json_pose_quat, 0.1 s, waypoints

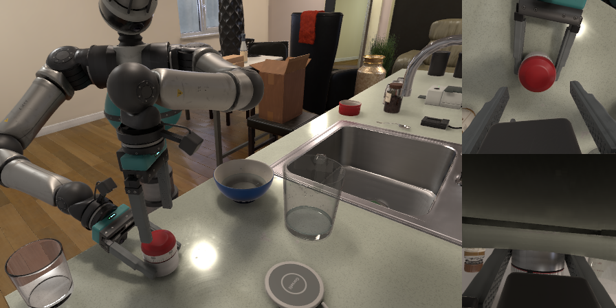R 492 114 19, 47 82 -33, -87 50 0, 62. L 490 117 112, -1 -1 -100, -97 24 0, 80. Camera 909 235 437, -89 3 -45, 6 100 -4
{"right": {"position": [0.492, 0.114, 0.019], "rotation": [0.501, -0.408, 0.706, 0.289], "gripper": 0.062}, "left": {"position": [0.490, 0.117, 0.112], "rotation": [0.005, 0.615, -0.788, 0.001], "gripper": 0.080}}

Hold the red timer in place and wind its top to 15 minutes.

{"right": {"rotation": [0.501, -0.407, 0.706, 0.290], "gripper": 0.053}, "left": {"position": [0.491, 0.113, 0.089], "rotation": [0.005, 0.616, -0.787, 0.004]}}
